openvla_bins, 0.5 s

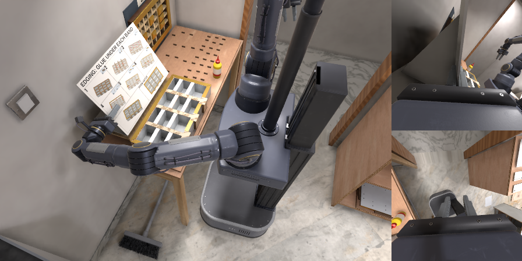R 438 -522 1210, 35 58 74, 85 14 -51, 31. L -337 -96 1101, 38 -77 52, 80 -2 -61, 3. Base. Camera 1879, -2 -56 -83

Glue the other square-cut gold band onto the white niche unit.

128 128 128 128 128 128 72 128 136 141 128 128 128 0 128 128 128
